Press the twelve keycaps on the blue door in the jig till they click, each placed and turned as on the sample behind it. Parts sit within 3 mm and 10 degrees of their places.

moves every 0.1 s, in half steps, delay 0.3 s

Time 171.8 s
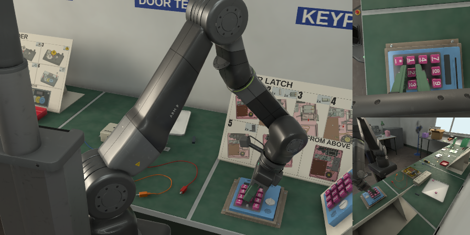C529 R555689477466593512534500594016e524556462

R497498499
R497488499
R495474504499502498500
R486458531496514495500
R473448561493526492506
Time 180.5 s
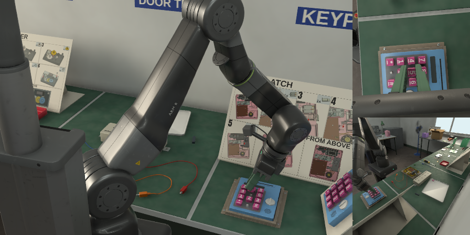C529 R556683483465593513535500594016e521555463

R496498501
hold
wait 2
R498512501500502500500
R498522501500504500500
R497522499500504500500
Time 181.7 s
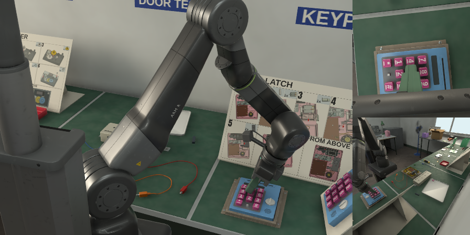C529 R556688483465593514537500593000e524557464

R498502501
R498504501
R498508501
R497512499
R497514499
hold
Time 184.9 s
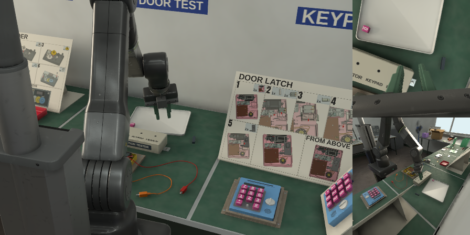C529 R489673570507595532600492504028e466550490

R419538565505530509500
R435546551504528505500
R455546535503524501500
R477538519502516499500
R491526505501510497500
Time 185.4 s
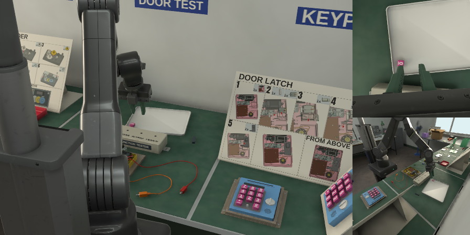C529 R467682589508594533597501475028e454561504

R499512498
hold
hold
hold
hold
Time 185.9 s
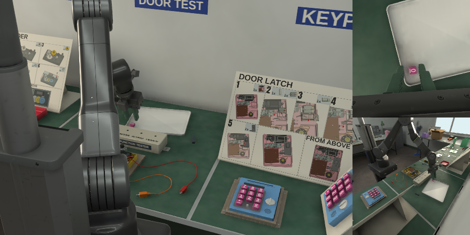C529 R463688591512594533594500466028e451566509

R503498497
R505498496
hold
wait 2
R500512500
R501524502500502500500
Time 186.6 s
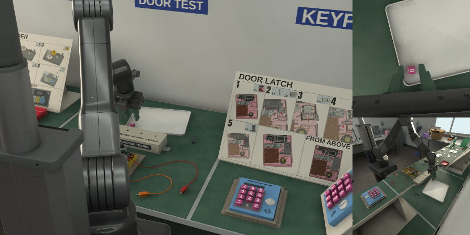C529 R464688591512594533594500467028e451566509

R500522500
R501512497
R501504497
hold
R501498497500500500472
R501498497
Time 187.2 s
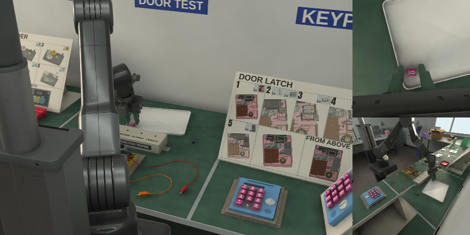C529 R464693591512594533594500466028e451569511

hold
hold
hold
hold
hold
R501490497
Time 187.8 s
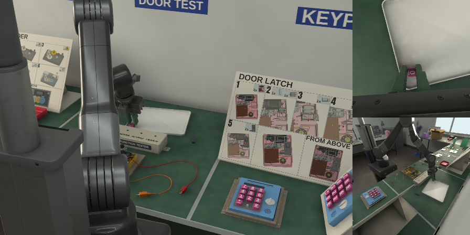C529 R464693591512594533594500466016e451569511

R501480497
R499468498
R499462498
R501472497
hold
hold
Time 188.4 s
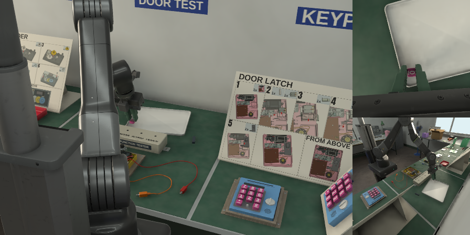C529 R464688591512594533594500466016e451567509

hold
R503486497501496502500
R509472490501490502500
R527458473501484502500
R548452455498478501500
R567454438497472497500
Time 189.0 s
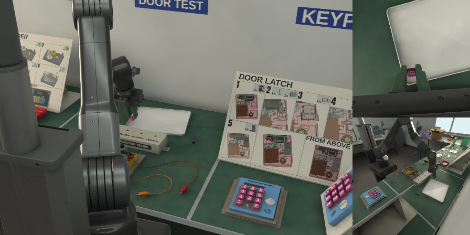C529 R464685591511594533594500467016e452564507

R579464423498468494500
R584474415497468491500
R583484413493468488500
R580494410492470484500
R579500406493470481500
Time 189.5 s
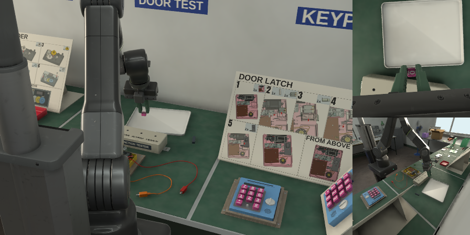C529 R478674578505594534599499489016e461553495

R576506403494468483500
R572510400492468484500
R570514398489470483500
R568516399489470483500
R567516397490470484500
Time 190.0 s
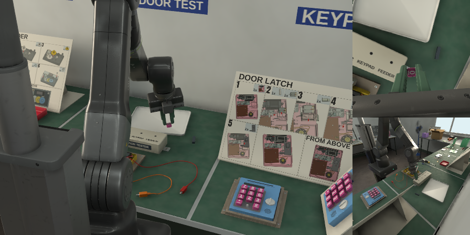C529 R502673550509595530596484522016e472544480

R567514397490468484500
R567510397488468485500
R565508398488468490500
R563504399487468498500
R562502401486468507500
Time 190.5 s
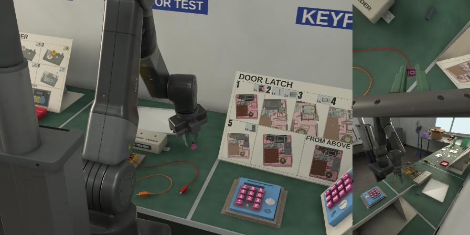C529 R521677522514596525582474551016e481541471

R562500401486466515500
R562498401488464521500
R562500401491464527500
R559502404494466530500
R551510418500470530500
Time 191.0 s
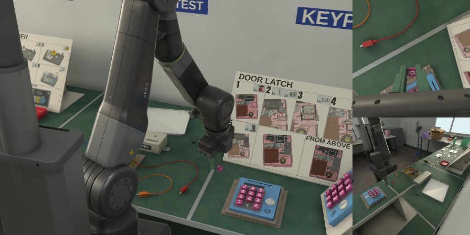C529 R538678495502598518562485577016e495541461

R540518435504474528500
R524522460504480522500
R508522482501488515500
R501512496
hold
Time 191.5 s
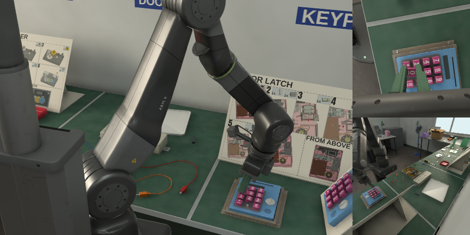C529 R552681473472595514540499592016e516549456

R500498500500500500500
hold
R497502499
R497510499
R497520499500498500500
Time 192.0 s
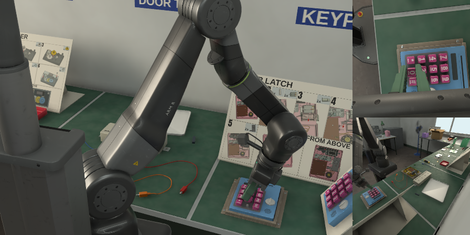C529 R552683472467594513537500593016e519551457

R499522498
R499516498
R498508501
hold
hold
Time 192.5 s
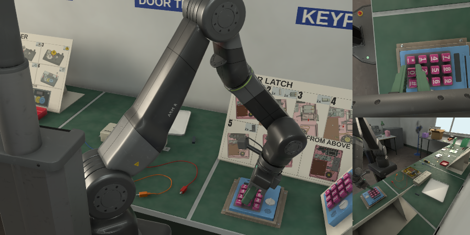C529 R552687472467593512536501593016e522553458

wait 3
R496500499
R494500502
hold
hold
R496502499
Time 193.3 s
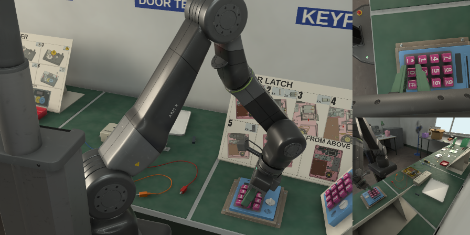C529 R552688472467594512536500593016e522554459

hold
hold
hold
R496500501500500500510
R496500501500500500506
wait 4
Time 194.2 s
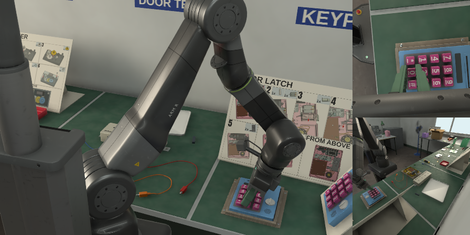C529 R552688472468594512536500593016e522554459

hold
hold
R496494499
R493490498500500500487
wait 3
R498500501
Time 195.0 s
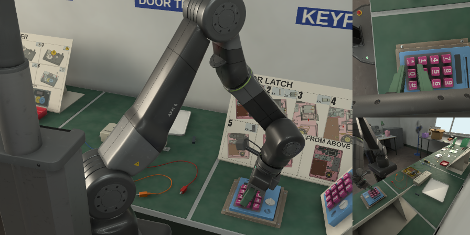C529 R551687472467594512536500593022e521553458

R498504501
R497510499
R497512499
R497514499
R497514499
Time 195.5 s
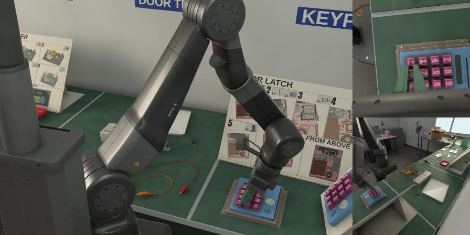C529 R551688472467594512536500593007e522553459

R497514499
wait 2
R497498499
R497482499498502501500
R494464500496514499500
R489456500493526498540
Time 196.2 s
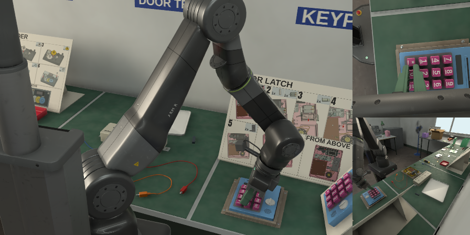C529 R551688472467594513536500593007e522554459

R478456499490534491540
R474458499489538481540
R472460499492542465540
R477462500496544453540
R476462498501542451540
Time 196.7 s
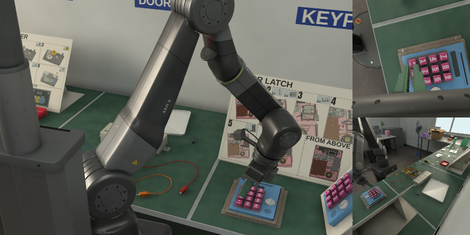C529 R549680472472595513551503586007e513547455

R476464498503540456540
R477468500506534470522
R477472502507528483500
R483480500505520492500
R489488500504512499500
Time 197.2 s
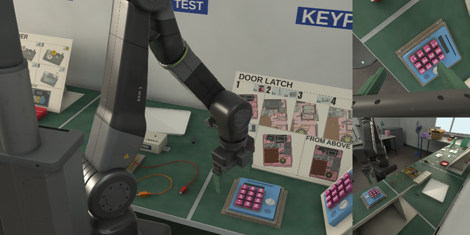C529 R542668472519597513579477557110e481534445

R496496499
R498500501500502500500
hold
hold
hold
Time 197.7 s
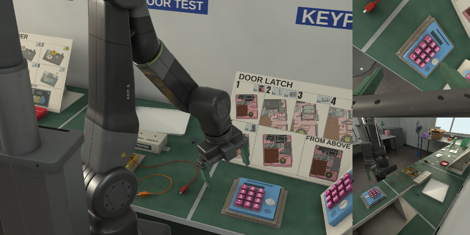C529 R539665472526596514584471545110e475533442

hold
hold
R500500500
hold
hold
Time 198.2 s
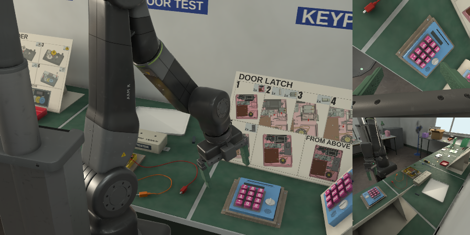C529 R539665472526596514584471545110e475533442

hold
hold
hold
hold
hold
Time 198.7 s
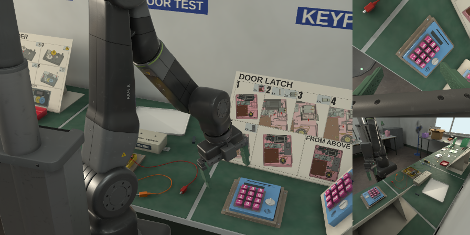C529 R539665472526596514584471545110e475533442

done
